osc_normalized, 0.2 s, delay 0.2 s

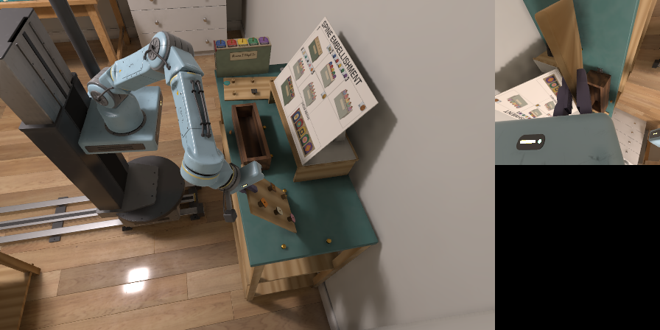R 523 -477 1005, 59 5 -81, -81 -7 -59, 7. Base. Camera 459 -832 1670, 8 55 -83, 99 -9 4

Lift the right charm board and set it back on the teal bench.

[-0.010, 0.100, 0.001, 0.000, 0.000, 0.000, 0.99, 0.000, 0.000, 0.000]
